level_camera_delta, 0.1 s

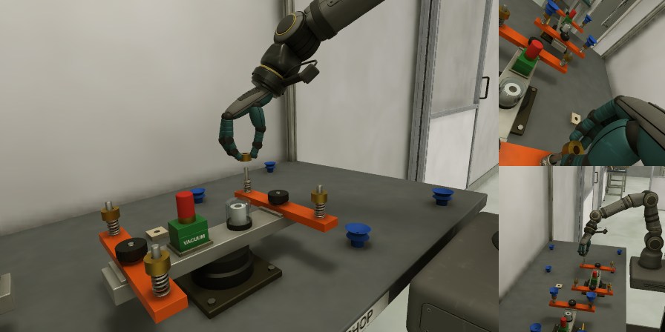R -15 95 494, 0 100 0, -98 0 -19, 15, tips 13 24 104, 18 50 105, 3 52 105. Base. Camera 247, -1 23 97, 100 6 0

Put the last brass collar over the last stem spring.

R501501500500500500485t501509498i499494498m500496498
